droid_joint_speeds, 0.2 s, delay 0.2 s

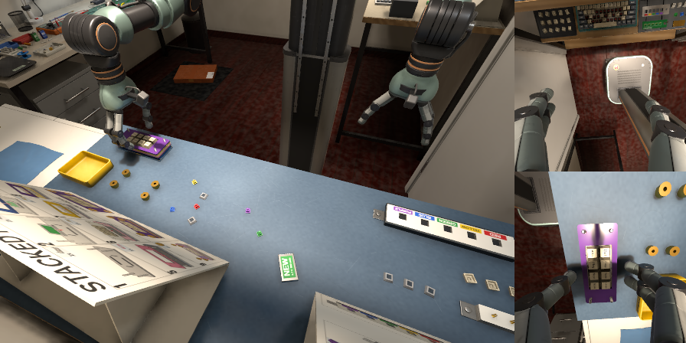R joints -4 20 100 20 -94 4, 401 -337 56, 2 0 -100, 100 0 2, 69, tips 0 -43 146, 12 42 147, -12 42 146. L joints -46 12 132 9 -85 90, 173 263 62, -1 -1 -100, -13 -99 1, 126, tips 0 75 145, 12 -74 147, -12 -74 147. Torso joints 902. Base. Camera 757 152 471, -61 -27 -75, -37 93 -3

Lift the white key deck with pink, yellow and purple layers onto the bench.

[0.00, -0.03, -0.12, -0.03, 0.11, -0.04, 0.45, 0.000, 0.000, 0.000, 0.000, 0.000, 0.000, 0.000, 0.000, 0.000, 0.00, 0.00, 0.00, 0.00, 0.00, 0.00, 0.00, 0.000, 0.000, 0.000, 0.000, 0.000, 0.000, 0.000, 0.000, 0.000, 0.000, 0.000, 0.000, 0.00]
